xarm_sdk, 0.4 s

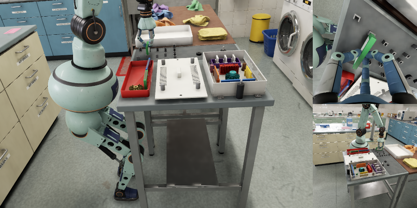R 214 198 54, -1 0 -100, 100 -7 -1, 6, tips 0 -17 146, 7 5 143, -4 5 145. Base. Camera 276 -1119 513, -3 84 -54, 100 -1 -7
arm.set_servo_cartesian([213.7, 198.3, 54.0, -179.4, 0.2, 86.2])
arm.set_gripper_position(33)
arm.move_thumb(0.0, -17.2, 146.0)
arm.move_index(7.0, 5.2, 143.2)
arm.move_middle(-3.9, 5.1, 145.0)
base.move(0.0, 0.0, 0.0)

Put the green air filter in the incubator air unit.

arm.set_servo_cartesian([218.7, 192.6, 113.5, -179.7, 0.6, 85.2])
arm.set_gripper_position(25)
arm.move_thumb(0.0, 1.6, 136.5)
arm.move_index(-9.6, -5.1, 131.2)
arm.move_middle(15.2, -9.6, 129.0)
base.move(-0.2, 0.1, 0.0)
